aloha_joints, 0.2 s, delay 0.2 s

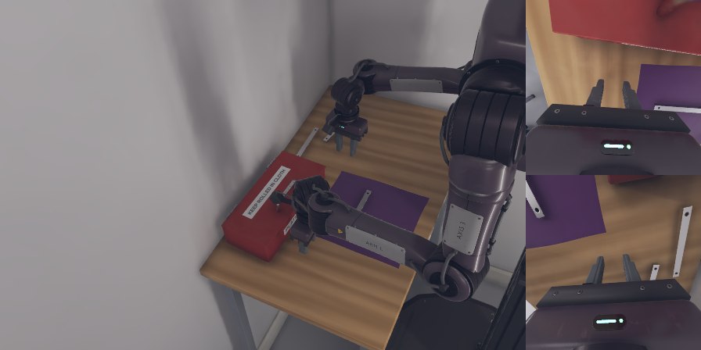R joints 12 8 -7 74 -60 -79 -19, 465 -178 48, 0 0 -100, 99 -10 0, 34. L joints -6 9 -10 93 -31 -78 42, 419 172 49, 11 0 -99, -1 -100 0, 34. Torso joints 945. Base. Camera 29 834 1130, 41 -55 -73, -86 -49 -11
[-0.106, 0.154, -0.168, 1.628, -0.548, -1.357, 0.730, 0.31, 0.205, 0.145, -0.129, 1.287, -1.051, -1.373, -0.330, 0.31, 0.945, 0.000, 0.000, 0.000]

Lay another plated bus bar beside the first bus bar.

[-0.107, 0.154, -0.167, 1.630, -0.548, -1.357, 0.730, 0.31, 0.405, 0.262, -0.085, 0.994, -0.996, -1.239, -0.474, 0.31, 0.945, 0.000, 0.000, 0.000]
